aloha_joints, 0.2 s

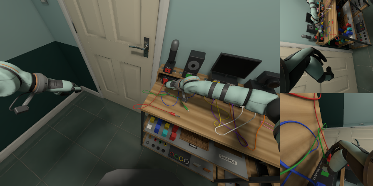R joints 68 58 -75 90 53 -34 3, 629 -205 867, 53 -26 -80, 44 90 0, 2, tips 15 28 91, 15 47 92, 6 38 53. L joints 103 106 -101 130 104 -36 -23, 440 293 1027, 40 17 -90, -37 93 1, 10, tips 14 -23 90, 15 -56 91, 6 -37 62. Torso joints 243. Base. Head 0 41. Camera 142 1 1366, 66 0 -75, 0 -100 0
[1.799, 1.852, -1.766, 2.278, 1.809, -0.625, -0.402, 0.13, 0.014, -0.023, 0.090, 0.015, -0.056, 0.091, 0.006, -0.037, 0.062, 1.186, 1.010, -1.311, 1.567, 0.932, -0.592, 0.058, 0.02, 0.015, 0.028, 0.091, 0.015, 0.047, 0.092, 0.006, 0.038, 0.053, 0.243, 0.000, 0.000, 0.000, 0.000, 0.721]

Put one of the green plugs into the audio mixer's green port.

[1.799, 1.853, -1.766, 2.279, 1.809, -0.625, -0.402, 0.13, 0.014, -0.023, 0.090, 0.015, -0.056, 0.091, 0.006, -0.037, 0.062, 1.205, 0.979, -1.344, 1.474, 0.977, -0.522, -0.024, 0.00, 0.015, 0.035, 0.088, 0.016, 0.041, 0.089, 0.006, 0.038, 0.053, 0.243, 0.000, 0.000, 0.000, 0.001, 0.721]
